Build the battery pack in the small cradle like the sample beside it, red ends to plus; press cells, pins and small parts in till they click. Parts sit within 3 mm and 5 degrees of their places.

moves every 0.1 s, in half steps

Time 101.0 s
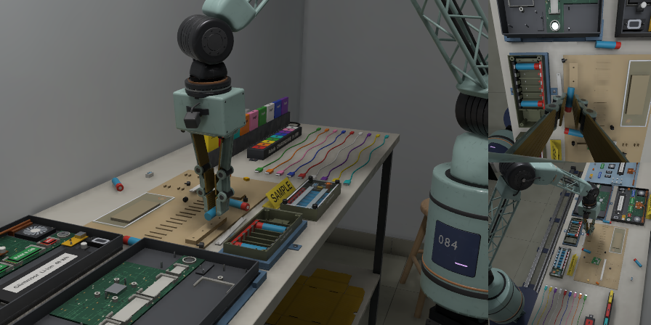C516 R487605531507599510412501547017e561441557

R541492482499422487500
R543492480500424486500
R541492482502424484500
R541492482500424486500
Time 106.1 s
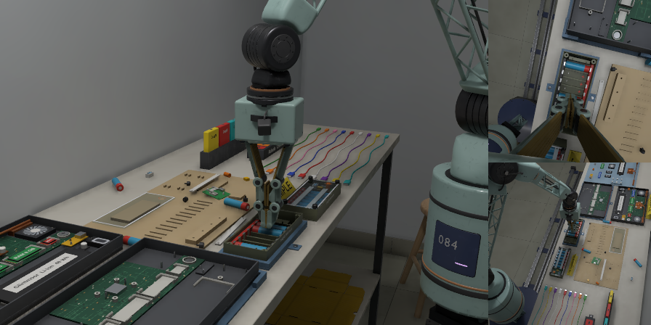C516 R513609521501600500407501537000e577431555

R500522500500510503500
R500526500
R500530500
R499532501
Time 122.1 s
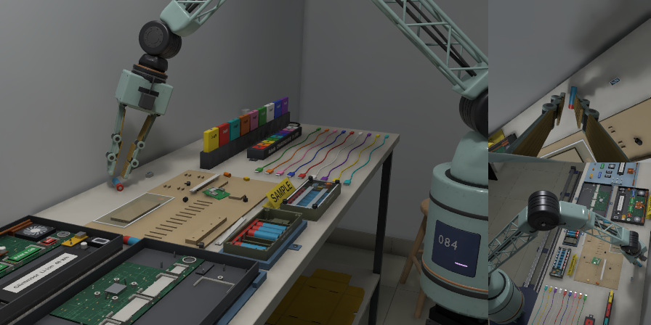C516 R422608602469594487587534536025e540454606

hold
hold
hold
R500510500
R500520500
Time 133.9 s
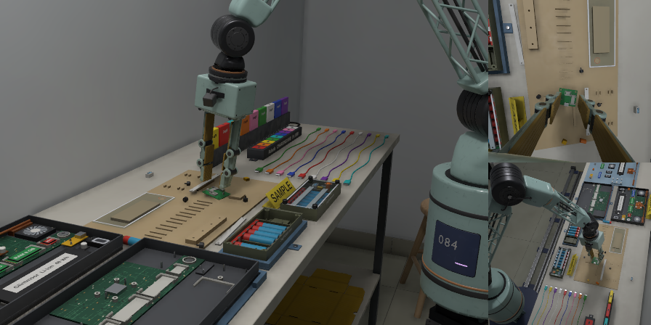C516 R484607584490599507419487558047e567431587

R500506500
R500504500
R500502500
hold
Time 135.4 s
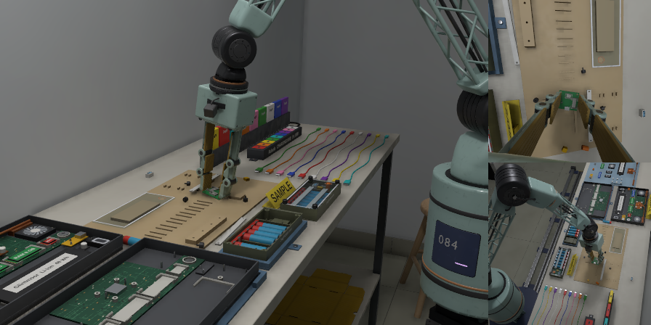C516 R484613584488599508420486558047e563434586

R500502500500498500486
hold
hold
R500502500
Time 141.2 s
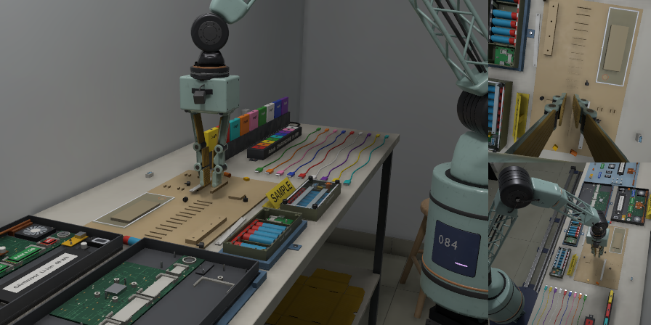C516 R479606581501600499408502540018e560436589

R425506586
R425506586504498504500
R426506584
R426506584
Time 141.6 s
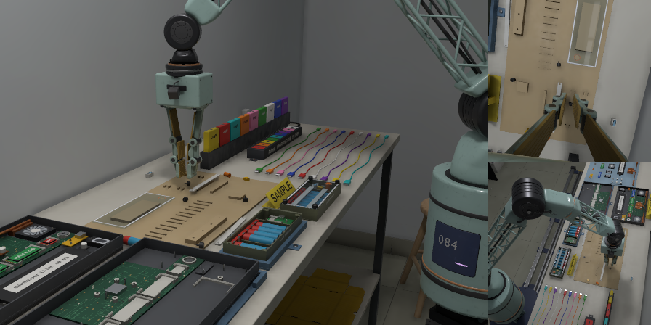C516 R463607599501600499408501539018e550443599

R426506584503500503500
R426506582
R432506576503498503500
R446506562
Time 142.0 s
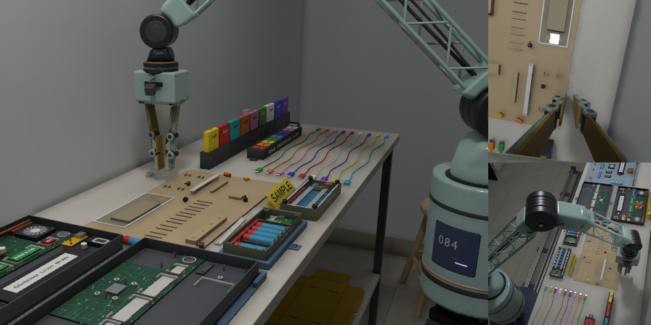C516 R447608617502600499408502538018e541453609

R457504548
R467504535
R476504527
R483506517
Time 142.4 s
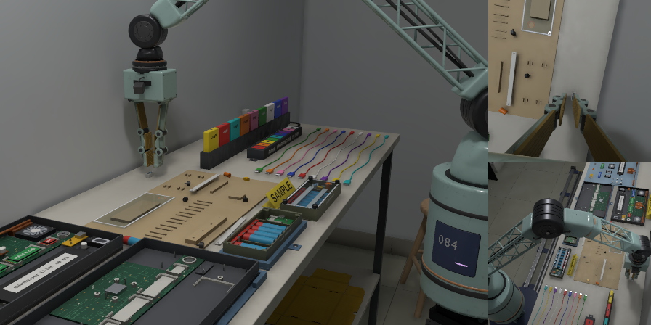C516 R440608626501600499408501538018e536458614

R490510510
R494510506
R497508503
R499506501
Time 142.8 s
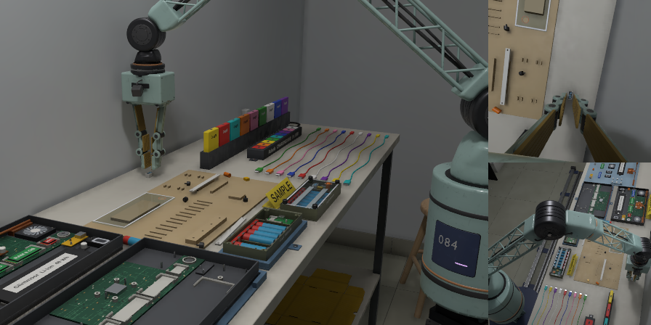C516 R438610627501600500407501538018e535460615

R500506500
hold
R500502500
R500502500
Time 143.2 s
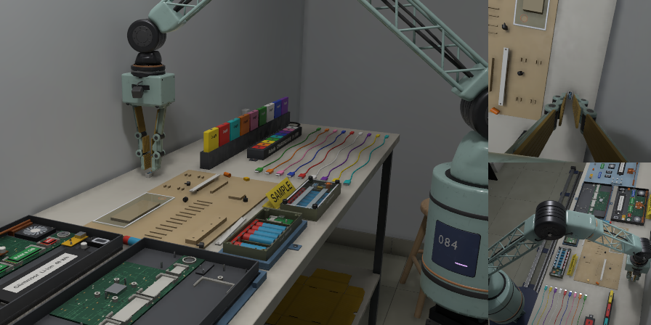C516 R438611627500600500407500538018e535460615

hold
hold
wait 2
R501506499500502500500
R500514497
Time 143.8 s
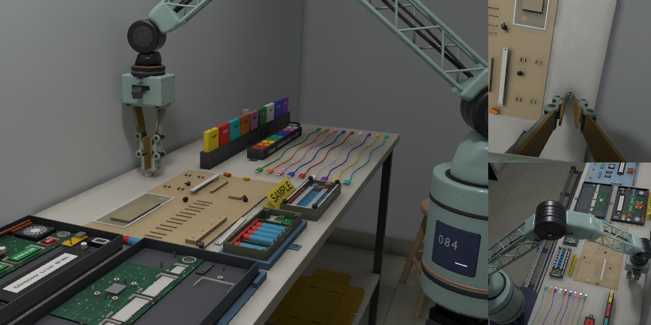C516 R438612627500600500408500539018e535460615

R499516499500502500500
R500514500
hold
R500502500
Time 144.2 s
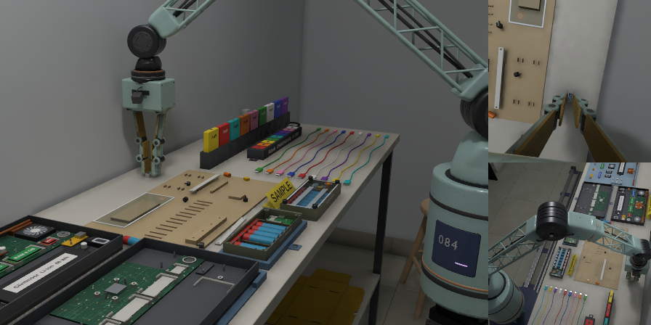C516 R438615627500600500408500539018e533462615

hold
R500500500500500500482
hold
hold
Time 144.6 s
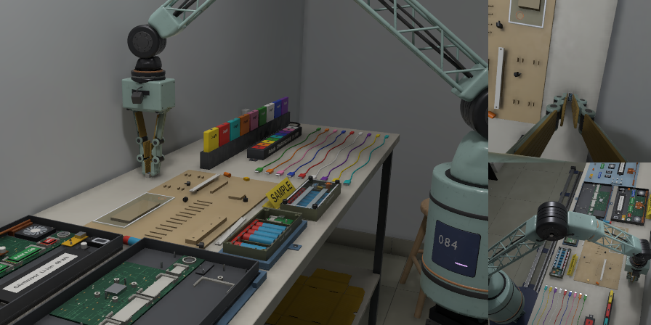C516 R438615627500600500408500539011e533462615

hold
hold
hold
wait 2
R504486493500506500500
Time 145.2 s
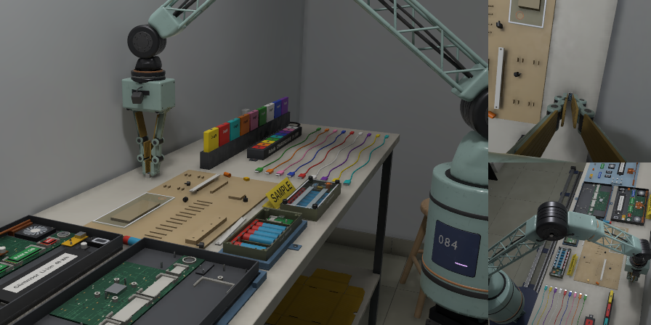C516 R438615627500600500408500539010e533462615

R514472483500518500500
R534474461500538500500
R548488441500558500500
R558494431501566499500
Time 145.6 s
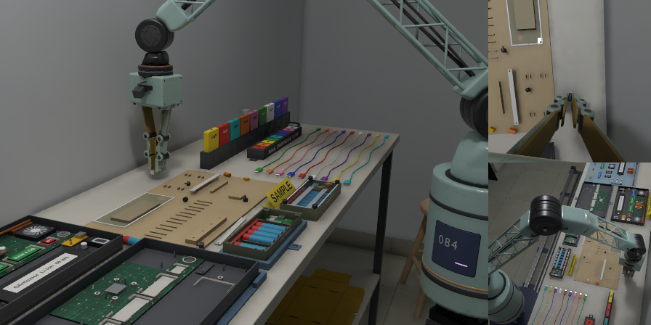C516 R445610619499600500423499564010e539454610

R560492430499570499500
R560492432497570497500
R558494434497568497500
R557494432497568497500
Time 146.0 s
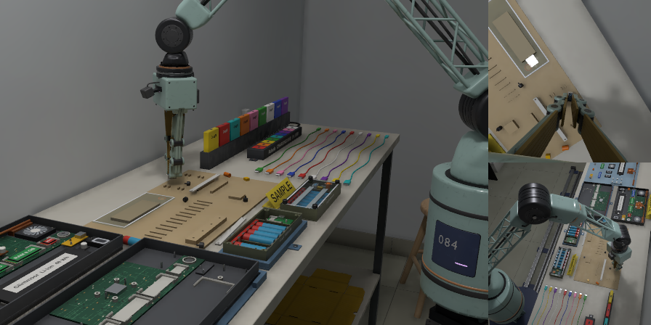C516 R458609604498600501466499594010e548446601

R558494431497568497500
R558494431497568497500
R558494431497570497500
R558492431497570497500
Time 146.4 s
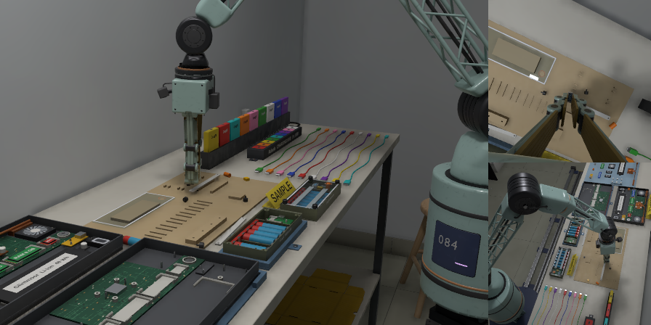C516 R471608588499600501519499598010e555439593

R557494432497568497500
R557494435497566497500
R557494435497566497500
R556494434497566497500
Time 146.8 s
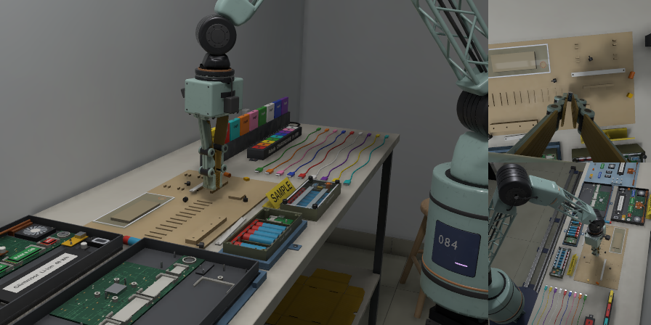C516 R484606574498600501566500575010e563434585

R556494434497566497500
R554494435497564497500
R556494434496566499500
R556494434496566499500
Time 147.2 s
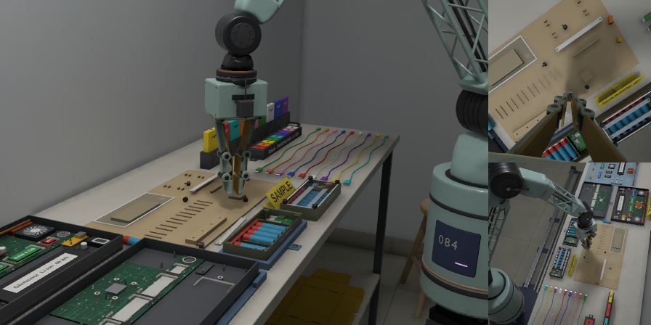C516 R497605559499600501594501534010e571430577

R556494434497566497500
R554494435497564497500
R551496438497562497500
R544496448497552497500
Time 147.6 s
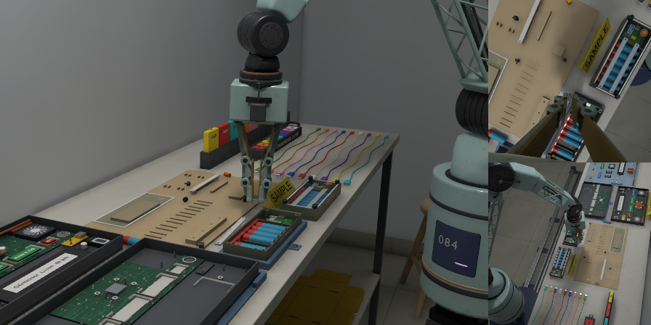C516 R509604545498600501599502484010e578427569

R533496459497540497500
R523502472497528497500
R517508480497520497500
R510512487499512499500
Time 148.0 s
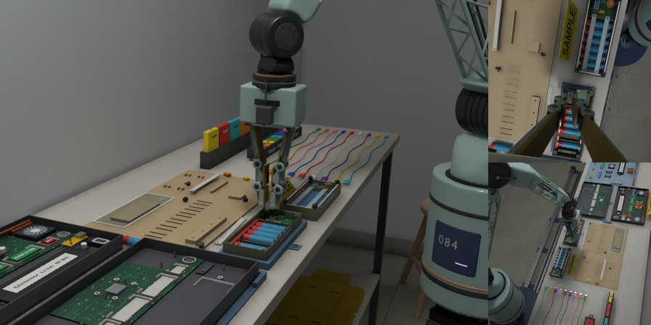C516 R515604538500600501592501461010e581426566

R504512493497506500500
R500510497
R500508500
R500506500500500500500
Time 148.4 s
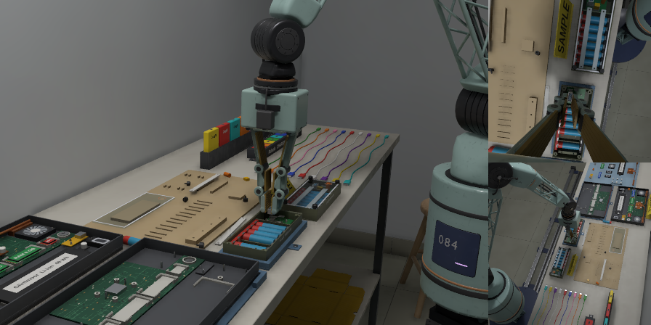C516 R515607537500600499591500459010e580427565

R500506500
R500504500
R500504500
hold
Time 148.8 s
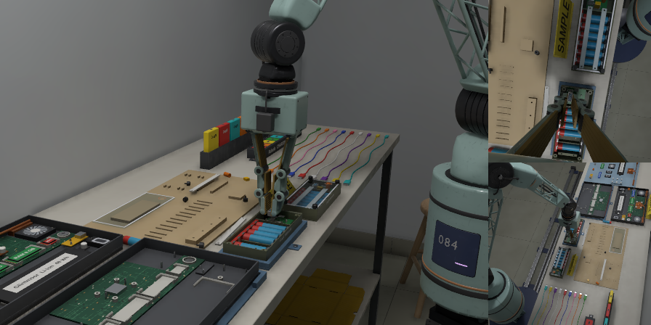C516 R515608537500600500591500459010e579427565

hold
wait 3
R499506501
R499510501
R499512501
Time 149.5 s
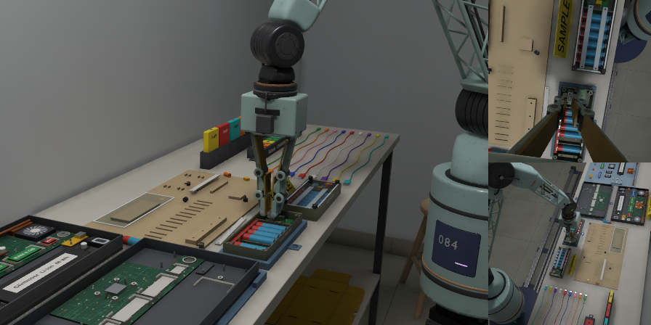C516 R515609537500600500591500459010e578428565

R501508501
R500504500
hold
R500500500
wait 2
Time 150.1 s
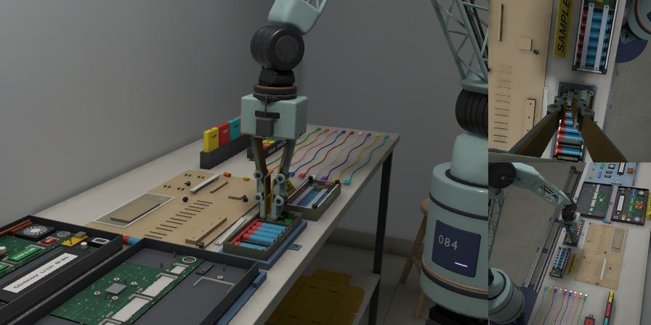C516 R515610538500600500591500459010e577428564

R500506500
R500510500
R500512500
R500514500
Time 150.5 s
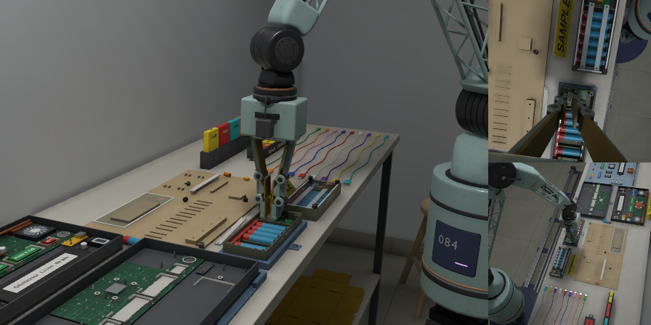C516 R515611538500600500591500459010e577429564

R500516500
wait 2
R500510500
R500504500500500500510
R500502500500500500506
hold
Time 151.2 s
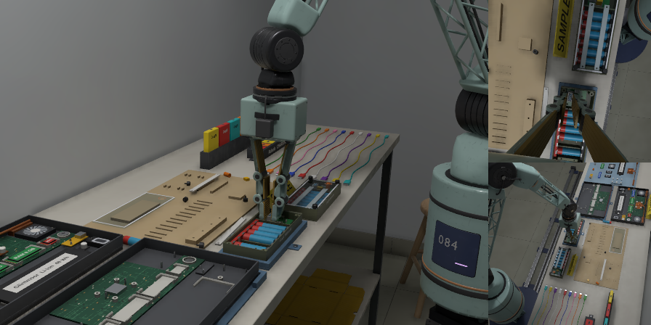C516 R515611538500600500591500459019e577429564

hold
hold
hold
R500480503500498500500
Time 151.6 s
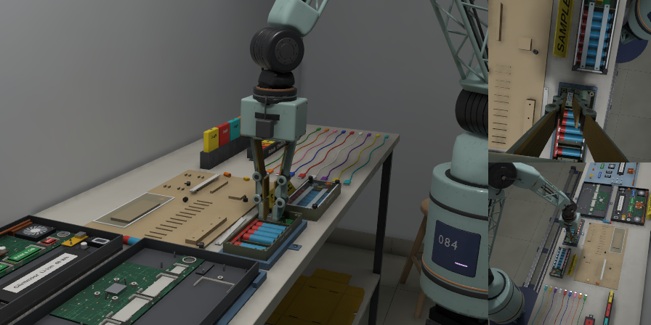C516 R515611538500600500591500459017e577429564

R499462507500492497500
R496462530503470489500
R488480554507444479504
R484492569509432475500
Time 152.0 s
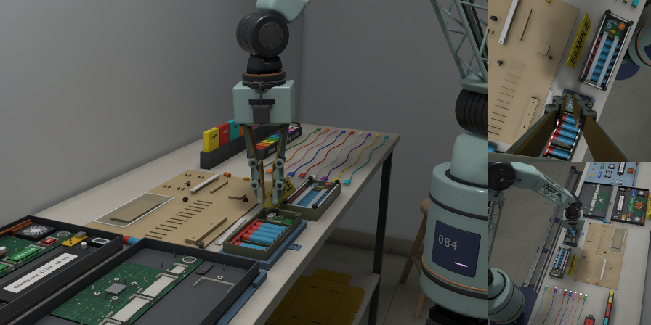C516 R514604546509600504599492487021e577427568

R484498572509428472500
R484502575506426469500
R485504573504426467500
R484504575500428466500
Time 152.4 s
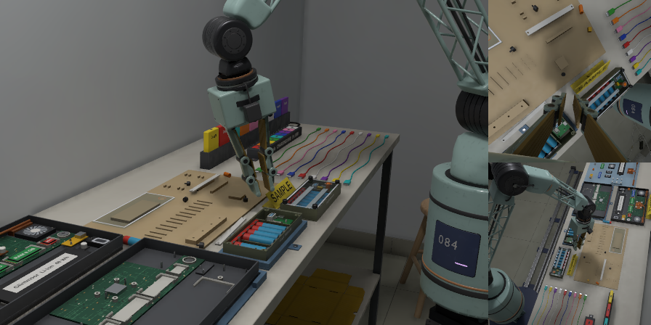C516 R511604562526595515586470540021e566434571

R485504576500428463500
R484504578497430460500
R484506575493432459500
R484506578490434456500
